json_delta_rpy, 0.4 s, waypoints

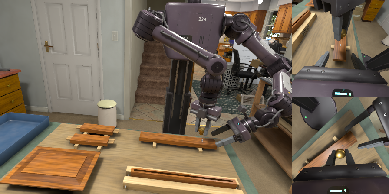R 408 46 99, 0 0 -100, 59 80 0, 29. L 409 115 66, -5 -81 -58, -100 6 0, 72. Base. Camera 1075 -174 495, -93 -4 -36, -6 100 5

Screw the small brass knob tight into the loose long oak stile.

{"right": {"position": {"x": 0.6, "y": 10.1, "z": -23.2}, "rotation": {"roll": 0.3, "pitch": 0.2, "yaw": 1.6}, "grip": 0.00}, "left": {"position": {"x": 0.1, "y": -1.3, "z": 0.1}, "rotation": {"roll": 0.2, "pitch": 0.0, "yaw": 0.0}}}
